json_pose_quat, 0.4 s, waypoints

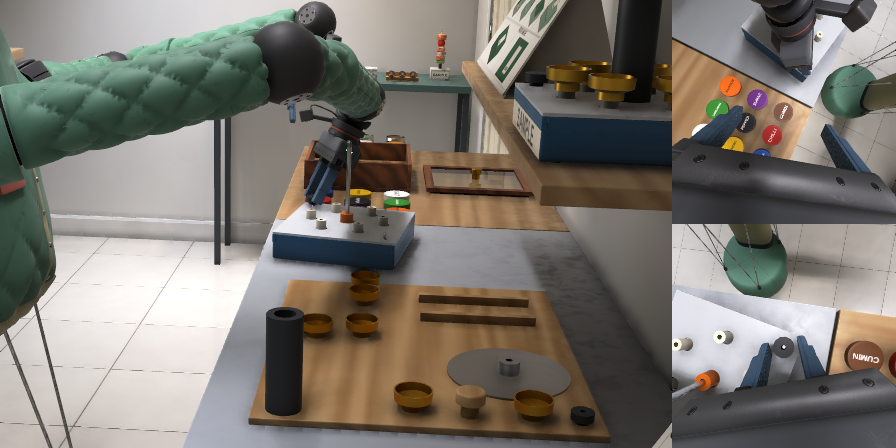R 573 431 73, -40 -17 -90, -39 92 0, 37. L 571 600 199, 12 -47 -88, -97 -25 0, 110. Base. Camera 712 -1442 547, -5 96 -27, 100 6 3
{"right": {"position": [0.573, 0.431, 0.073], "rotation": [0.221, 0.193, -0.955, 0.044], "gripper": 0.037}, "left": {"position": [0.571, 0.600, 0.199], "rotation": [0.152, 0.766, -0.592, 0.196], "gripper": 0.110}, "base": [0.000, 0.000, 0.000]}

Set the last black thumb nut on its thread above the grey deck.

{"right": {"position": [0.580, 0.414, 0.120], "rotation": [0.203, 0.261, -0.942, 0.056], "gripper": 0.046}, "left": {"position": [0.570, 0.600, 0.199]}}
